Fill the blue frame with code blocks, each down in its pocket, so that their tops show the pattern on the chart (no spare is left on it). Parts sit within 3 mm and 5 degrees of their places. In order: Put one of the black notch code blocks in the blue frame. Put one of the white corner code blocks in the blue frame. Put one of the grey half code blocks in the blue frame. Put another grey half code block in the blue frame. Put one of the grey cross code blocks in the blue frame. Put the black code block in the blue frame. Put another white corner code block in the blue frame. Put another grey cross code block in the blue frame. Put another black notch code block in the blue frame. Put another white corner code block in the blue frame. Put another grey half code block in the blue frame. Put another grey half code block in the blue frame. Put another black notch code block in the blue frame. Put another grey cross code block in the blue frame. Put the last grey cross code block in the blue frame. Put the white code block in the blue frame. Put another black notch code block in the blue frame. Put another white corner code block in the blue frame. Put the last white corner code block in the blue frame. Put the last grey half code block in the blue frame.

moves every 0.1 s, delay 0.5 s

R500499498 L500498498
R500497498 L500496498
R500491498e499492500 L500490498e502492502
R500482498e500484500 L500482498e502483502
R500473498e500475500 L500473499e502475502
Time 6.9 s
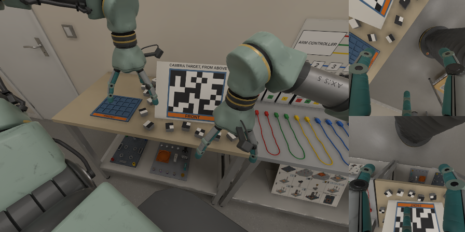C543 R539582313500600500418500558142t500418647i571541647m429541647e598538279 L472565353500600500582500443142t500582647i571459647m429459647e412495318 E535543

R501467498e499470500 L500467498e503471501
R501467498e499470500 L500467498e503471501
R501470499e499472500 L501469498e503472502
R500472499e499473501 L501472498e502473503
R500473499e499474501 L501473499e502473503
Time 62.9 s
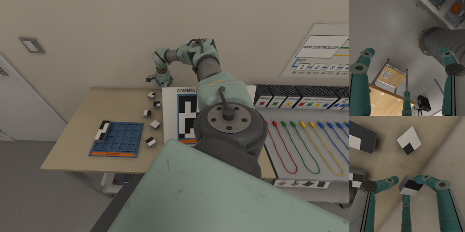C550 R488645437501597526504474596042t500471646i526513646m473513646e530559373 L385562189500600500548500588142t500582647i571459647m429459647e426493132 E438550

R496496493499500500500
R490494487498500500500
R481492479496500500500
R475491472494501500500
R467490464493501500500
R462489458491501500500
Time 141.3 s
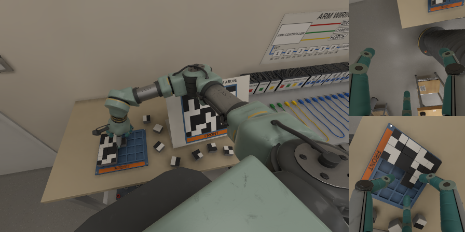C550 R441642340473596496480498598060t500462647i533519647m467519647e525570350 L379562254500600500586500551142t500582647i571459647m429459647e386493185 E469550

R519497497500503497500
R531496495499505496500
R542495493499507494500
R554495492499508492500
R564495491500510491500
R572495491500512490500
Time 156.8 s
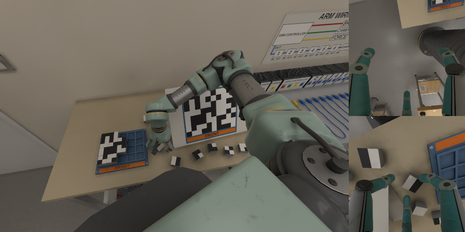C550 R489652335500600500422500563060t500462647i533519647m467519647e549562354 L379562255500600500586500551142t500582647i571459647m429459647e386493185 E469550

R500499501t500503501i497498501m503498501
R500498501t500504500i497498500m503498500
R500496500t500504500i501500500m499500500
R500493500t500502499i496498498m504498498
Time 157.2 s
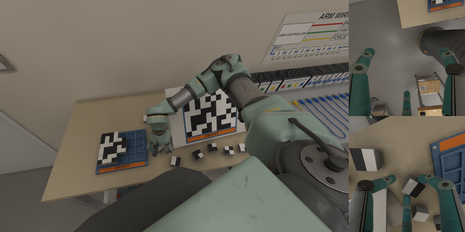C550 R489656335500600500422500563054t500465646i530517646m470517646e549564354 L379562255500600500586500551142t500582647i571459647m429459647e386493185 E469550

R501484499t500502499i494497498m506497498
R501475499t500502499i493496498m507496498
R502468499
R502468499i494498499
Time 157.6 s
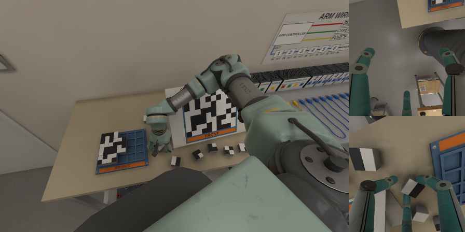C550 R489656336500600500422500563045t500470646i527515647m473515647e548564354 L379562255500600500586500551142t500582647i571459647m429459647e386493185 E469550

R501477500m506499499
hold
hold
hold
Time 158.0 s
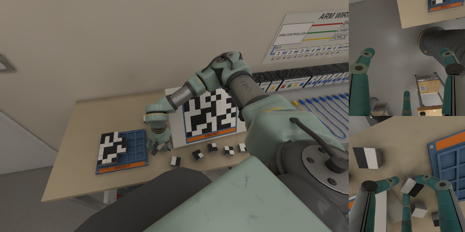C550 R489652336500600500422500563041t500473645i526513646m474513646e549561354 L379562255500600500586500551142t500582647i571459647m429459647e386493185 E469550

hold
hold
R502499499
hold
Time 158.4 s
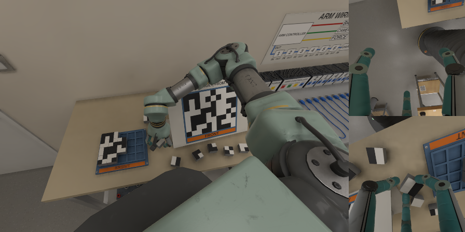C550 R489643336500600500422500563040t500474645i526512646m474512646e550556355 L379562255500600500586500551142t500582647i571459647m429459647e386493185 E469550

R500498499500499500500
R495497497501496500500
R488495495502492501500
R480493491504488501500
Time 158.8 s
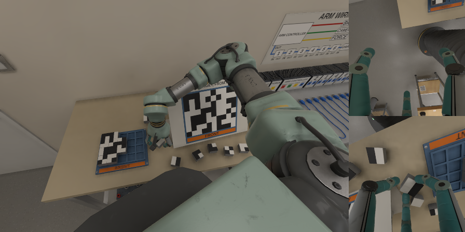C550 R489643336500600500422500563040t500474645i526512646m474512646e550555355 L379562255500600500586500551142t500582647i571459647m429459647e386493185 E469550

R473492489506484501500
R465492486508479500500
R459493483509475500500
R454494481510472499500e440493488
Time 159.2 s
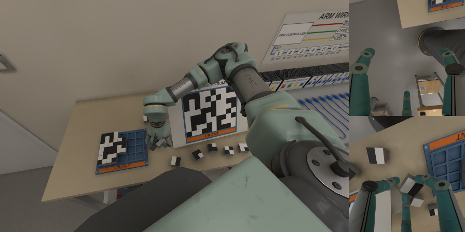C550 R488643335500600501421500562040t500474645i526512646m474512646e549555355 L379562255500600500586500551142t500582647i571459647m429459647e386493185 E469550

R452496481510471498500
R454499481510472498500
R458501483510475498500
R465502485509479498500
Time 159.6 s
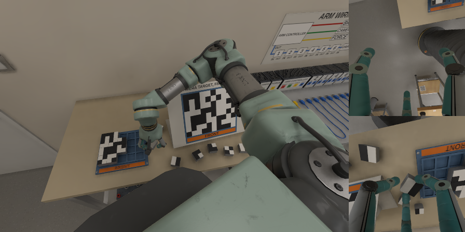C550 R479641332499600507412496547040t500474645i526512646m474512646e538553355 L379562255500600500586500551142t500582647i571459647m429459647e386493185 E469550

R471502488507482498500
R478502491505486498500
R484502493504489498500
R489502495503493499500
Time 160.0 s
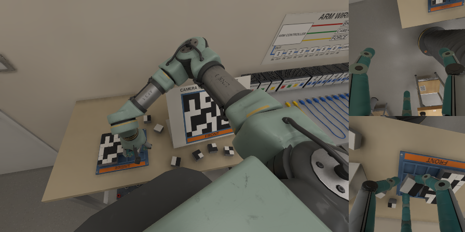C550 R463641327497598517401494514040t500474645i526512646m474512646e517550350 L379563255500600500586500551142t500582647i571459647m429459647e386493185 E469550

R494501496502495499500
R497500498
hold
hold
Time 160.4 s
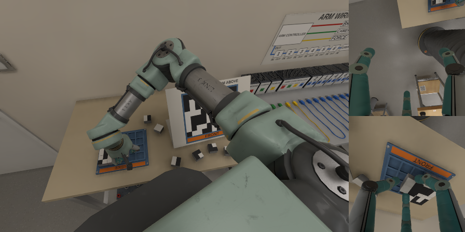C550 R451642323495597525401497490040t500474645i526512646m474512646e503549343 L379563255500600500586500551142t500582647i571459647m429459647e386493185 E469550

hold
hold
R501504499501500500500
R500509499
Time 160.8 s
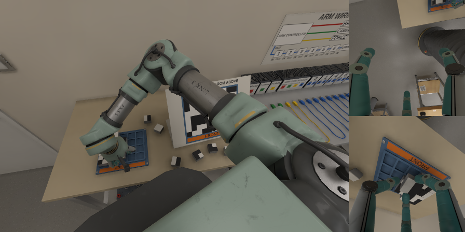C550 R448643321494596528402499483040t500474645i526512646m474512646e499548341 L379563255500600500586500551142t500582647i571459647m429459647e386493185 E469550

R500515500
R500516501
R500514501
R500511500500499500500
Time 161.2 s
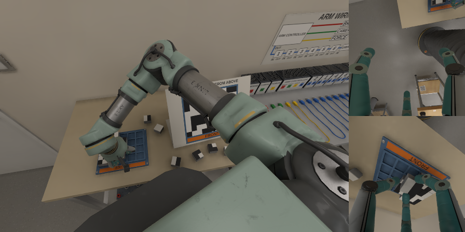C550 R447643321494596528402499483040t500474645i526512646m474512646e499548341 L379563255500600500586500551142t500582647i571459647m429459647e386493185 E469550

R500509500
R500507500
R501505500
R502504499
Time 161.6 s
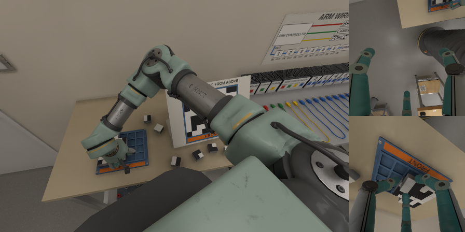C550 R447647322495596529402500483040t500474645i526512646m474512646e497552340 L379563255500600500586500551142t500582647i571459647m429459647e386493185 E469550

hold
R502502499
R502501499t500499500i496501499m504501499
R502499500t500495501i500503500m500503500
